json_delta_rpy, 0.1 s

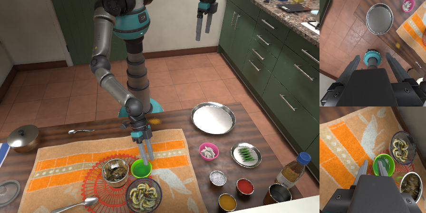R 505 -525 54, 46 -27 -84, 1 -95 31, 29. L 460 -47 399, 0 0 -100, 0 -100 0, 80. Camera 828 -889 815, -42 59 -69, 82 58 -1

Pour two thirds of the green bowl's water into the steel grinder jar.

{"right": {"position": {"x": 1.5, "y": -0.2, "z": -2.4}, "grip": 0.30}}
